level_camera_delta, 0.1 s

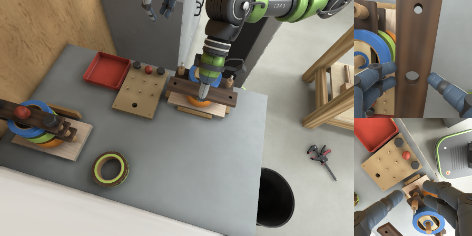R -30 421 549, -3 99 -11, 70 10 71, 27, tips 0 -23 145, 12 22 146, -12 22 147. L 106 493 324, 0 100 1, -26 1 -96, 42, tips 0 29 144, 12 -30 146, -12 -30 146. Base. Camera 1521, 5 91 42, 100 -6 0

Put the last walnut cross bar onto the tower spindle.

R500500500500500500501t500500500i500500500m500501500 L512498550501500499485t500475492i500523493m500523493 B500500500
